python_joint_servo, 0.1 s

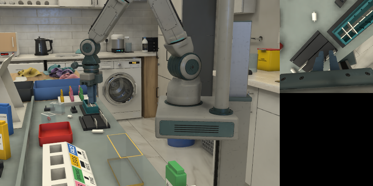R joints -31 21 -25 126 14 36 12, 448 63 85, 0 0 -100, -27 -96 0, 13. Torso joints 537. Base. Camera 110 1258 381, 11 -97 -21, -99 -11 -1
arm.servo_j([-0.538, 0.364, -0.431, 2.197, 0.252, 0.622, 0.203])
arm.gripper.move(0.013)
torso.move(0.537)
base.move(0.000, 0.000, 0.000)

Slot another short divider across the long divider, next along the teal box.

arm.servo_j([-0.773, 0.365, -0.521, 2.220, 0.315, 0.619, 0.758])
